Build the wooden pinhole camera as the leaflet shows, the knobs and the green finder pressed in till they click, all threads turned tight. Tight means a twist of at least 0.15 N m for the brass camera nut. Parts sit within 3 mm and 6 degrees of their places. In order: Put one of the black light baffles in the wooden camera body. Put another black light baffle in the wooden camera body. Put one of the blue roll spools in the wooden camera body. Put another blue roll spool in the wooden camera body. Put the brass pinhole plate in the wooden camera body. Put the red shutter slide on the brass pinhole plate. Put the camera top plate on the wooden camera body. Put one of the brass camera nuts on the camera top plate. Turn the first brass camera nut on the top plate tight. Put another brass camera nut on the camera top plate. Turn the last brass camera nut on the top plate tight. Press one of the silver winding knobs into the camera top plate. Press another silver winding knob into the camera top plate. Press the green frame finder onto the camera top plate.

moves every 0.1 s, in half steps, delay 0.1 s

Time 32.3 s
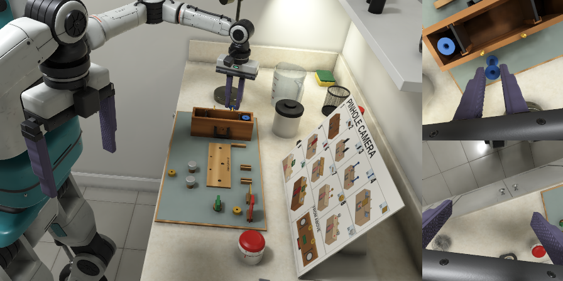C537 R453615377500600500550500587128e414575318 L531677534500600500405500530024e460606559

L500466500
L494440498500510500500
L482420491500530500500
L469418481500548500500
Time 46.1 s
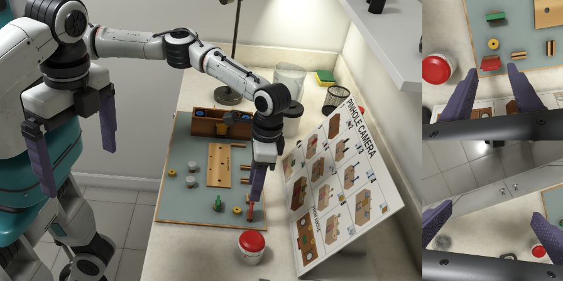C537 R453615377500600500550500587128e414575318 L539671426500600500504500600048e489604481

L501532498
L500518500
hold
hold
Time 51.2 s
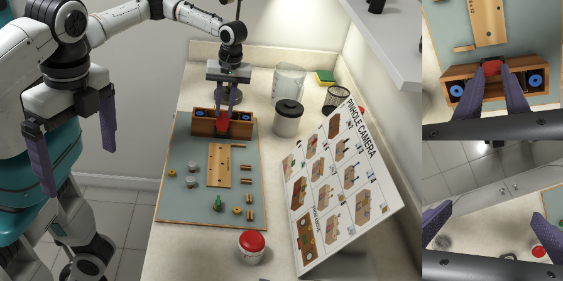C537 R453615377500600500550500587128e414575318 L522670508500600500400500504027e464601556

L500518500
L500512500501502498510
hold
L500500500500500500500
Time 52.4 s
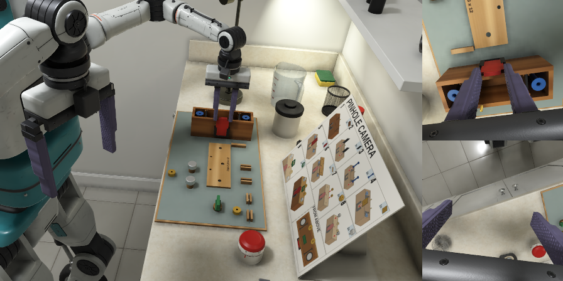C537 R453615377500600500550500587128e414575318 L522673508500600500400500505037e464602556

L500456496
L498454467
L496470438500500500540e527474470
L494510427500498500540
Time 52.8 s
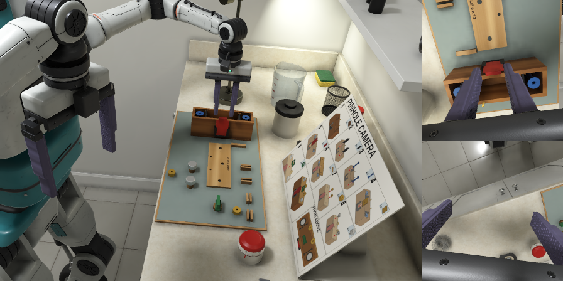C537 R453615377500600500550500587128e414575318 L522665504500600500400500505037e465600555

L495550429500498500540
L497578443500498500533
L497582458
L498568473
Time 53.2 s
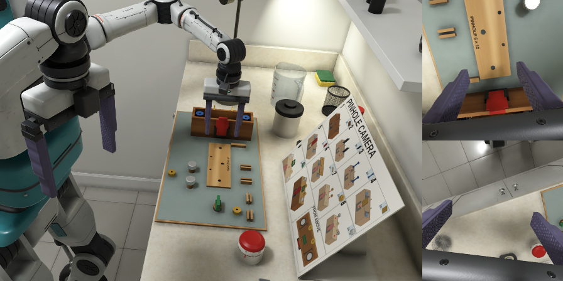C537 R453615377500600500550500587128e414574318 L521677490500600501400500503077e472600547

L499550487498500499500
L500526494
L500508500
hold
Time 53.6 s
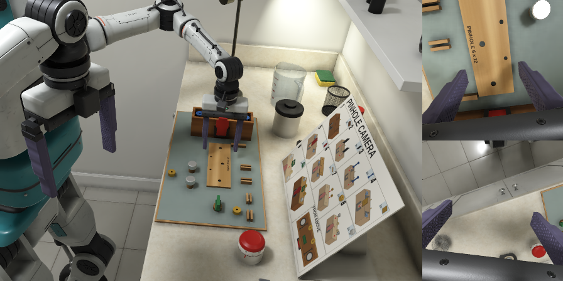C537 R453615377500600500550500587128e414574318 L521686487500600500400500503082e475604545

L500500500
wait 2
L500516500
L502532501
L499534502
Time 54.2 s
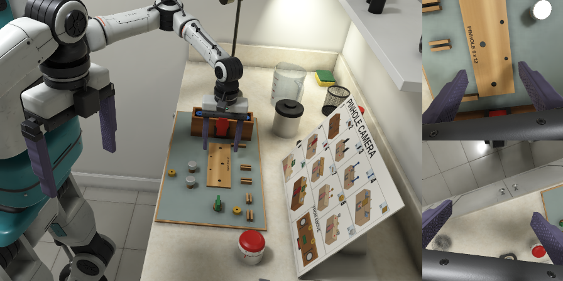C537 R453615377500600500550500587128e414575318 L521687487500600500400500503082e475605545

L500526500e504504495
L500516500e501496498
Le500500500
hold
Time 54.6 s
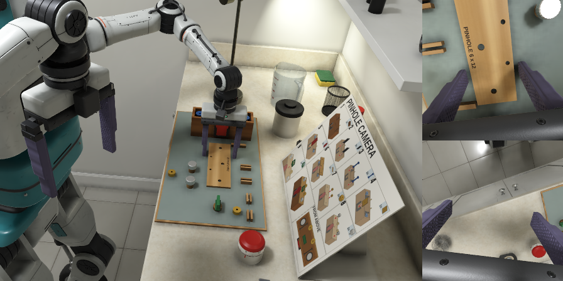C537 R453615377500600500550500587128e414575318 L521693487500600500400500503082e476606544

hold
L500500500500500500479
L500500500
hold
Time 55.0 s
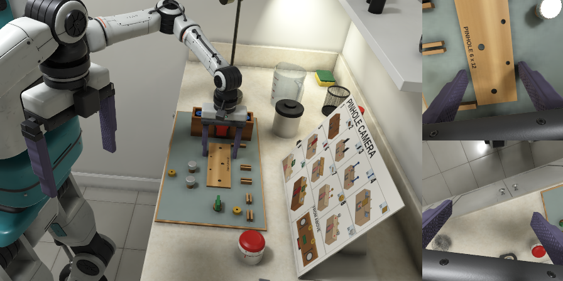C537 R453615377500600500550500587128e414575318 L521693487500600500400500503080e476606544

hold
L500496500
L500476500
L500452500
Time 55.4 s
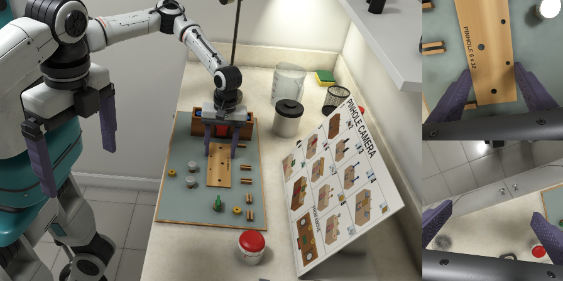C537 R453615377500600500550500587128e414575318 L521692487500600500400500503068e476606544

L500426500500500500490
L500410500500504500500
L504418506500524500500e492468503
L508436512499546502500e492474503
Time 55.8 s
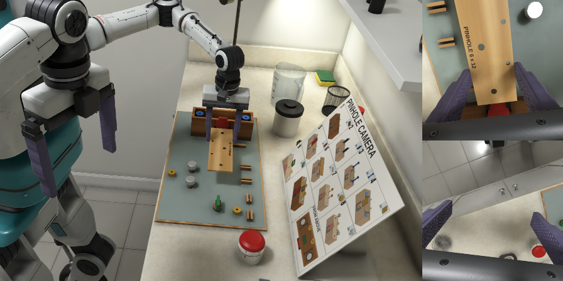C537 R453615377500600500550500587128e414575318 L521676487501600500400501507068e474602546

L512456520501560503500
L515472523502566501500
L516482526500568500500
L517488528500568500500
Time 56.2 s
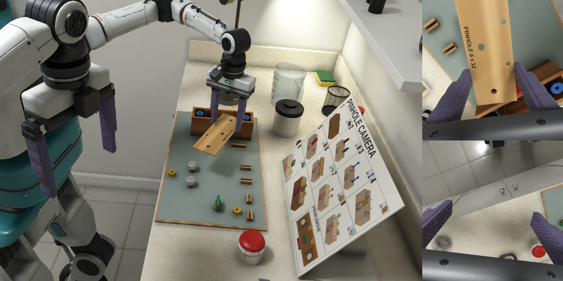C537 R453615377500600500550500587128e414575318 L524667491500600500413500550068e473598546

L517494528500566500500
L518498526500568500500e496500505
L517500528500568500500e496500505
L518500531501568498500e496500505
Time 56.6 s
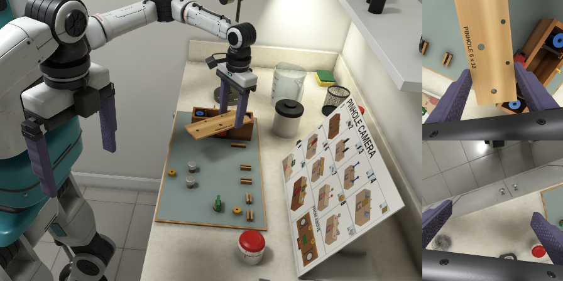C537 R453615377500600500550500587128e414575318 L527666498500600500449500586068e472599548

L520502531501566498500
L520504531500562500500
L517508528502548501500
L515510523500532500500
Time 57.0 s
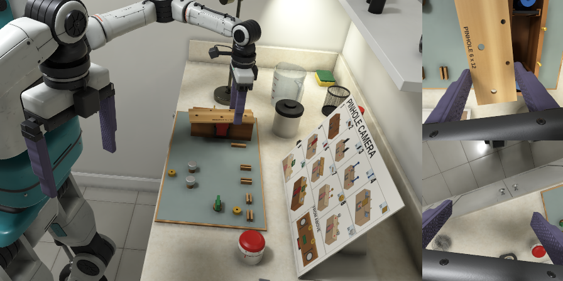C537 R453615377500600500550500587128e414575318 L531666504500600500493500600068e471600549

L508508514500516500500
hold
L500500500
hold
L501500503
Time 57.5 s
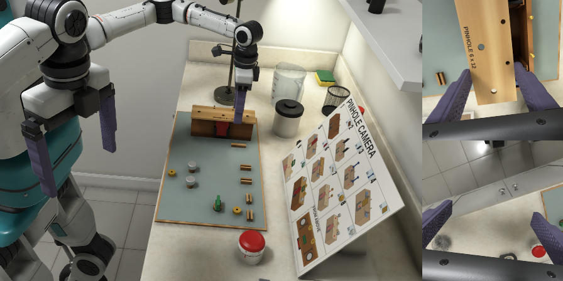C537 R453615377500600500550500587128e414575318 L533668507500600500504500600068e471601549

L501500513
L501502526
L500502539
L501504546
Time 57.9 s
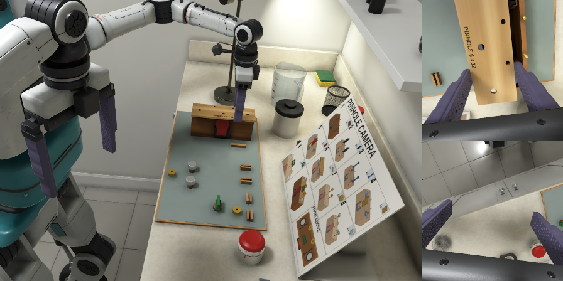C537 R453615377500600500550500587128e414575318 L533668511500600500504500600068e470602550

L503508537
L501512524
L500510511
L500510504
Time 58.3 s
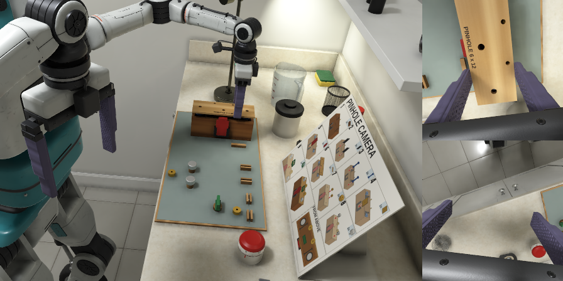C537 R453615377500600500550500587128e414575318 L533670518500600500504500600068e467603553

L500512500
L500512500
hold
hold
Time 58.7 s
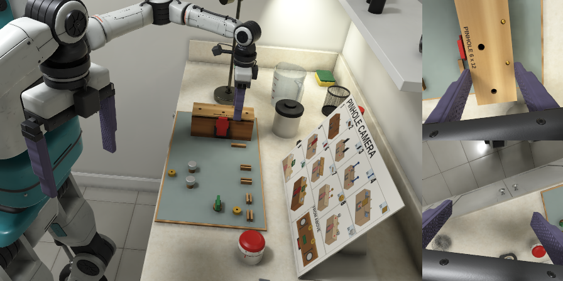C537 R453615377500600500550500587128e414575318 L533672518500600500504500600068e467604553

hold
L500504500
L500510500
L500510500
L500506500500500500510
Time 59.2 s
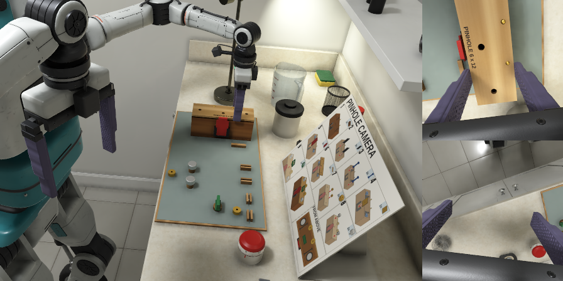C537 R453615377500600500550500587128e414575318 L533673518500600500504500600068e467604554

hold
hold
hold
hold
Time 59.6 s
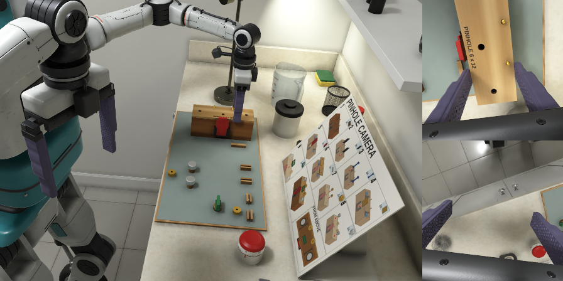C537 R453615377500600500550500587128e414575318 L533674518500600500504500600068e467605554

hold
hold
hold
L500478500e498484499
L500458494
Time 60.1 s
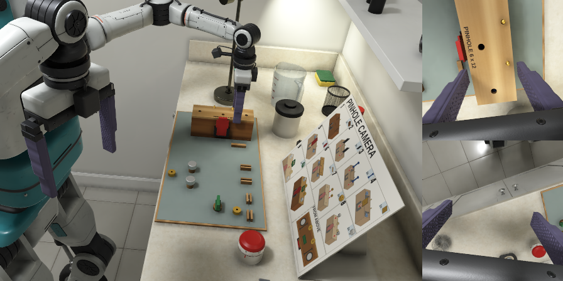C537 R453615377500600500550500587128e414575318 L533674518500600500504500600078e467605554

L499460463
L498480428500500500464
L498500407
L497514402
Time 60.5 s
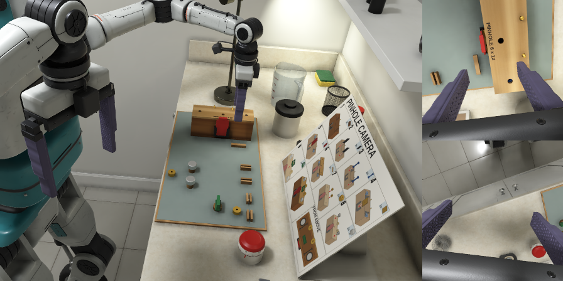C537 R453615377500600500550500587128e414575318 L533667508500600500504500600078e470601551

L498520400
L498520400e538496446
L498522400e539496440
L498520400e534500440
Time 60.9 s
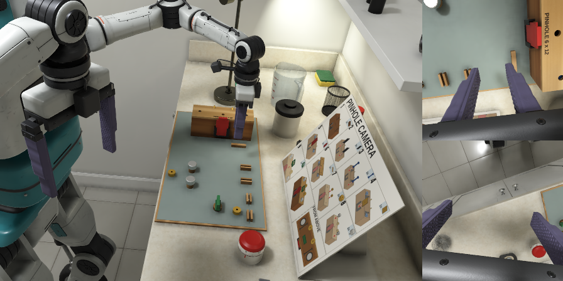C537 R453615377500600500550500587128e414575318 L533671486500600500504500600042e478601540

L498522400e534506434
L498520400e531506431
L497520402e528508427
L498520400e524506423
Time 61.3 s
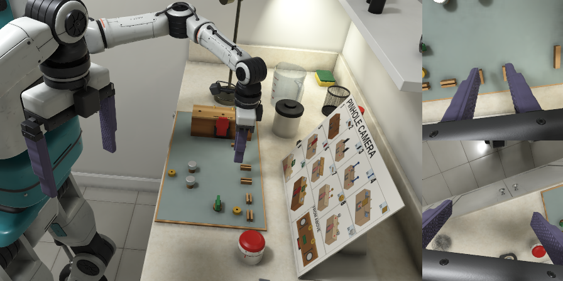C537 R453615377500600500550500587128e414575318 L532676464500600500504500600042e486601525

L498522400
L497520402
L499520403
L499520409
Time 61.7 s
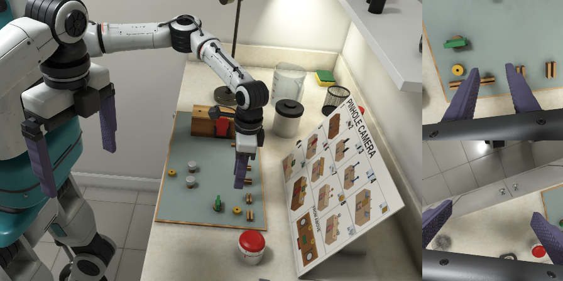C537 R453615377500600500550500587128e414575318 L532681440500600500504500600042e491605502

L499516426
L499510448
L499504474
hold
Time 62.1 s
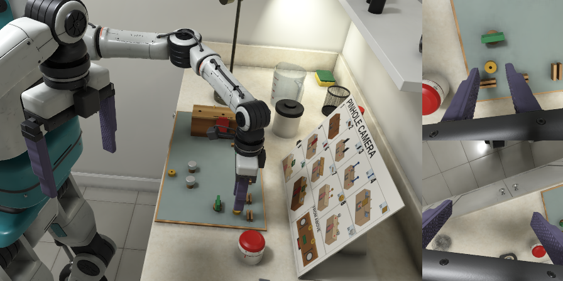C537 R453615377500600500550500587128e414575318 L531683428500600500504500600042e491607492

hold
hold
hold
L502518501
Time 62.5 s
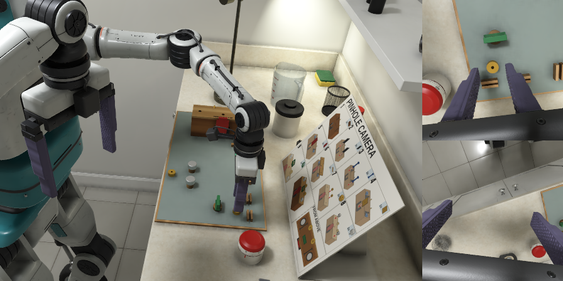C537 R453615377500600500550500587128e414575318 L531683428500600500504500600042e491607491

L502536501e500510496
Re498496499 L500540500
L501530498
L500518500
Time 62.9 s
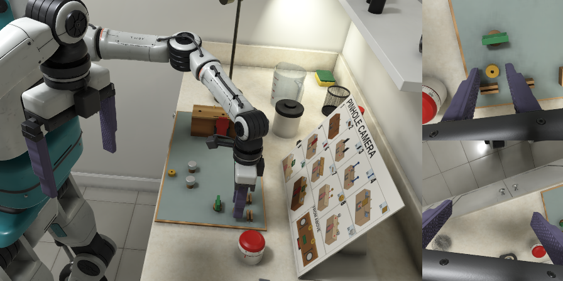C537 R453615377500600500550500587128e414575318 L531690428500600500504500600042e491609490

hold
L500500500
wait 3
L500500500500500500460
L500500500500500500460
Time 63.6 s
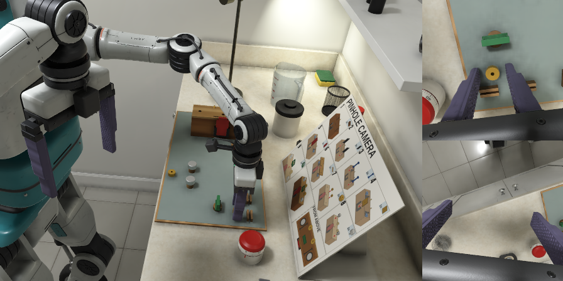C537 R453615377500600500550500587128e414574318 L531692428500600500504500600042e491610490

L500500500500500500460
L500500500500500500462
hold
hold
L500486500
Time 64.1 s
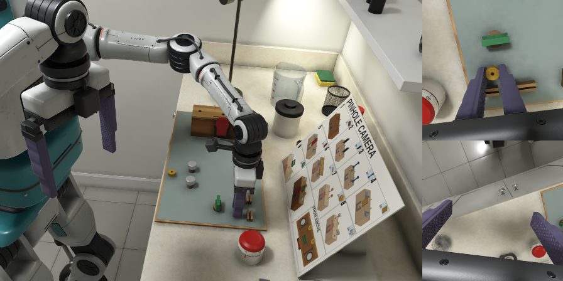C537 R453615377500600500550500587128e414574318 L531692428500600500504500600021e491610490

L500462500
L498448521500492500500
L499448558500476500500
L500458588499460502500
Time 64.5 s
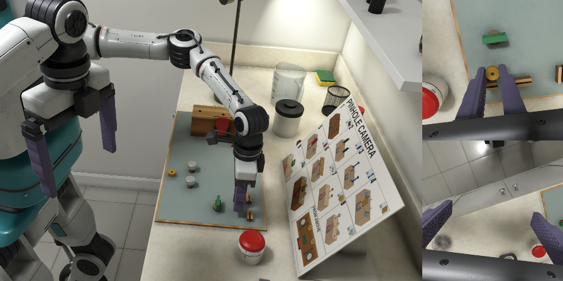C537 R453615377500600500550500587128e414574318 L531685430500600500501500600020e491607493

L499470601499450502500
L497478606501444503500
L499480607502442501500
L499482607502438501500e476486583
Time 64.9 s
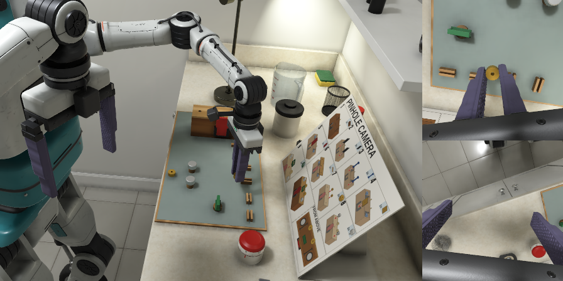C537 R453615377500600500550500587128e414574318 L531678451500600500467500594020e489602513

L497482606502434501500e468482582
L498480604499432502500e466486577
L500480605499432502500
L500480605502432501500
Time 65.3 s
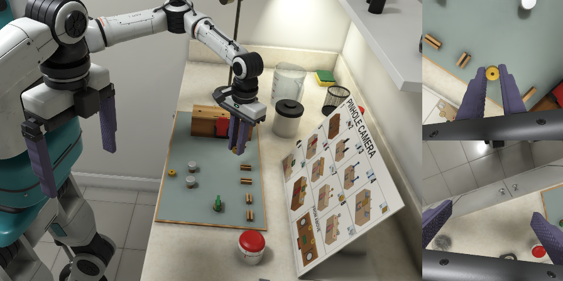C537 R453615377500600500550500587128e414574318 L531673477500600499422500562020e480599535

L499482607502434501500
L499480607502436501500
L498482604500438500500e455498555
L498486604500444500500e458498548
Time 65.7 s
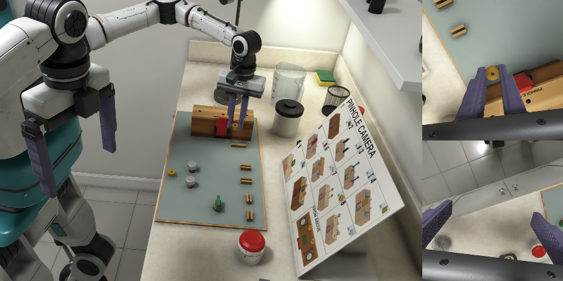C537 R453615377500600500550500587128e414574318 L531669497500600500403500523020e473599546

L498490604502450501500e460504542
L500494592502460501500e465506534
L500496571502472501500
L500498543502484501500
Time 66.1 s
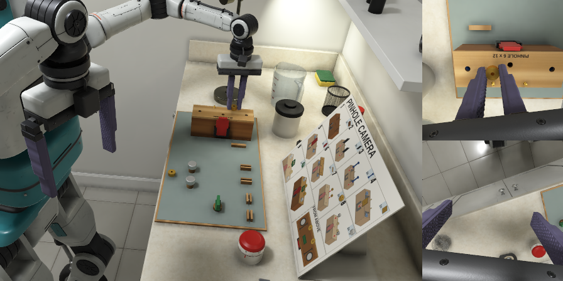C537 R453615377500600500550500587128e414574318 L530667519500600499401500486020e465600555

L500498517
L501500503501498498500
L500500500
hold
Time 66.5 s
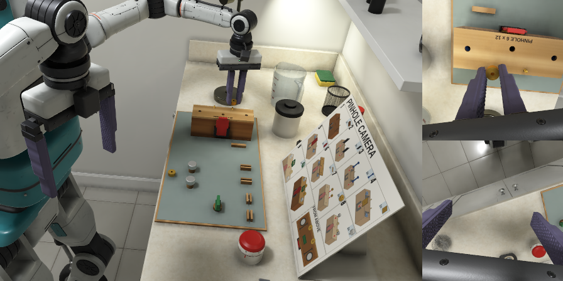C537 R453615377500600500550500587128e414574318 L530667525500600500402500478020e463600557

hold
L501508498
L500516500
L500518500
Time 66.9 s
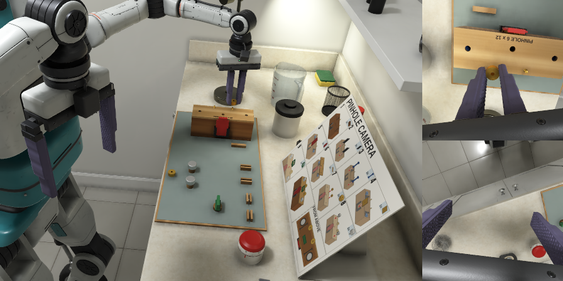C537 R453615377500600500550500587128e414574318 L530667525500600500402500478020e462601557

L500514500
L500512500
L500510500
hold
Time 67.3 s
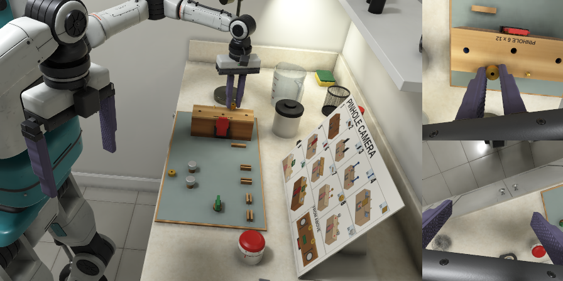C537 R453615377500600500550500587128e414574318 L530671525500600500402500478020e463602557

hold
hold
L500502500500548500500
L500502500500598500500
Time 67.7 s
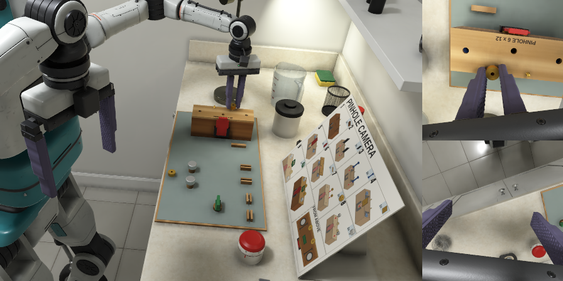C537 R453615377500600500550500587128e414574318 L530671525500600500402500482020e463602557

L500502500500616500500e500500500
L500502500500614500500
L500502500500616500500
L500502500500616500500e503502499
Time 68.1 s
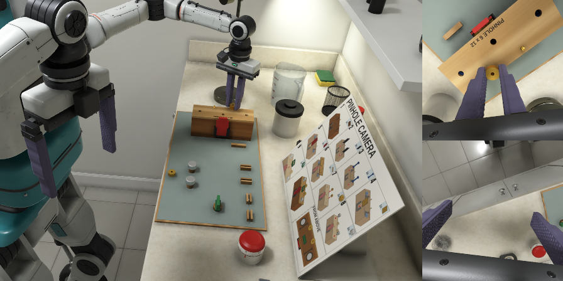C537 R453615377500600500550500587128e414574318 L530671525500600500421500562020e463602557

L500502500500616500500
L500502500500616500500
L500502500500616500500e503500499
L500502500500616500500
